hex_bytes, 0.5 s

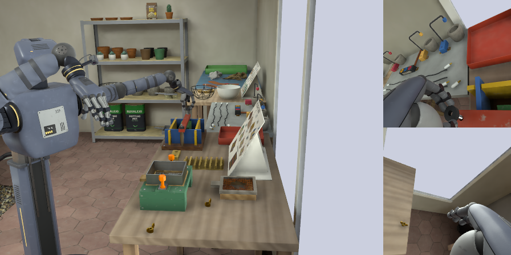R -305 309 1145, 0 100 0, 81 0 -58, 96, tips 15 -12 123, 21 106 124, 4 106 125, -13 107 122, -28 104 102. L -35 542 2212, 0 100 1, -91 0 -40, 20, tips 14 -29 124, 23 -64 126, 6 -63 125, -10 -43 56, -22 -42 51. Base. Camera 704, -1 29 96, 100 2 0

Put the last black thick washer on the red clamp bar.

80080080080080080000080080080080080080080080080080080080080080080080B81386382B7F87FFF42800800800800800800800800800800800800800800800800800800
